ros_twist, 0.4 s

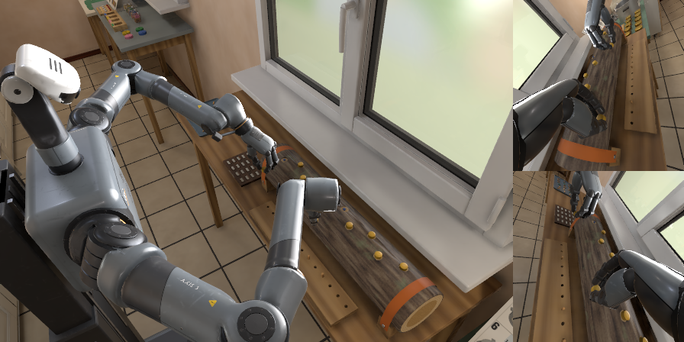R 552 -141 1037, -2 0 -100, 57 82 -1, 11, tips 16 33 124, 25 60 125, 6 60 125, -13 40 62. L 527 119 1033, 3 0 -100, -61 79 -2, 11, tips 17 -33 124, 25 -60 124, 6 -60 125, -13 -40 62. Base. Camera 197 -682 1802, 26 69 -67, 90 -43 -10

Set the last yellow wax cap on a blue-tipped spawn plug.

right_twist: {linear: {x: 0.188, y: -0.002, z: 0.026}, angular: {x: -0.01, y: 0.05, z: -0.05}}
right_gripper: {position: 0.000}
right_thumb: {thumb_x: 0.000, thumb_y: 0.000, thumb_z: 0.000}
right_index: {index_x: 0.000, index_y: 0.000, index_z: 0.000}
right_middle: {middle_x: 0.000, middle_y: 0.000, middle_z: 0.000}
right_ring: {ring_x: 0.000, ring_y: 0.000, ring_z: 0.000}
left_twist: {linear: {x: 0.161, y: 0.036, z: 0.031}, angular: {x: 0.00, y: -0.06, z: 0.03}}
left_gripper: {position: 0.000}
left_thumb: {thumb_x: 0.000, thumb_y: 0.000, thumb_z: 0.000}
left_index: {index_x: 0.000, index_y: 0.000, index_z: 0.000}
left_middle: {middle_x: 0.000, middle_y: 0.000, middle_z: 0.000}
left_ring: {ring_x: 0.000, ring_y: 0.000, ring_z: 0.000}
cmd_vel: {linear: {x: 0.000, y: 0.000}, angular: {z: 0.000}}
